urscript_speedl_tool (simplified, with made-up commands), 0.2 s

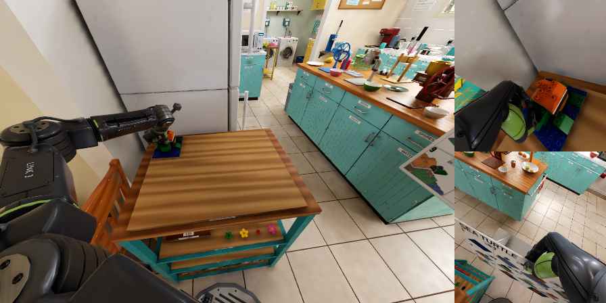R 643 70 132, -35 91 22, 93 32 18, 0, tips 14 40 124, 20 53 126, 4 53 125, -13 52 121, -27 51 109. L -312 451 572, 4 99 15, 91 3 -41, 0, tips 18 -35 106, 19 -55 108, 6 -44 67, -10 -41 60, -22 -40 54. Base. Head 24 41. Camera 1360, 0 66 75, 100 0 0

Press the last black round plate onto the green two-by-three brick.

right: speedl(in_tool([0.000, 0.000, 0.000, 0.00, 0.00, 0.00]), a=5)
right: rq_move(254)
right: set_thumb([0.000, 0.000, 0.000])
right: set_index([0.000, 0.000, 0.000])
right: set_middle([0.000, 0.000, 0.000])
right: set_ring([0.000, 0.000, 0.000])
right: set_little([0.000, 0.000, 0.000])
left: speedl(in_tool([-0.003, -0.002, 0.013, 0.00, 0.00, 0.00]), a=5)
left: rq_move(255)
left: set_thumb([0.000, 0.000, 0.000])
left: set_index([0.000, 0.000, 0.000])
left: set_middle([0.000, 0.000, 0.000])
left: set_ring([0.000, 0.000, 0.000])
left: set_little([0.000, 0.000, 0.000])
set_base([0.000, 0.000, 0.00])
set_head([0.00, 0.00])
